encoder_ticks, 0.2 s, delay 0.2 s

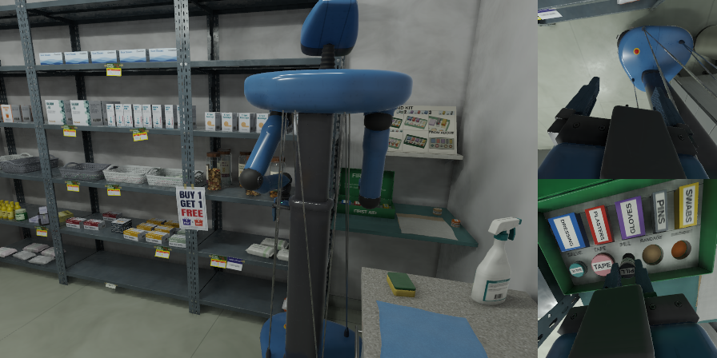R joints -7 2 114 0 -102 0, 486 -167 88, 25 3 -97, 12 -99 0, 27. L joints -6 -52 137 0 -85 -3, 130 210 17, 0 0 -100, -17 -98 0, 94. Torso joints 741. Base. Camera -1279 -303 594, 90 38 -23, 40 -92 2
1970,2076,3348,2049,886,2049,27,1974,1455,3611,2048,1079,2008,94,741,0,0,2048

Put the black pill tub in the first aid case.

1970,2086,3301,2049,897,2042,24,1974,1455,3610,2048,1078,2008,94,741,0,0,2048
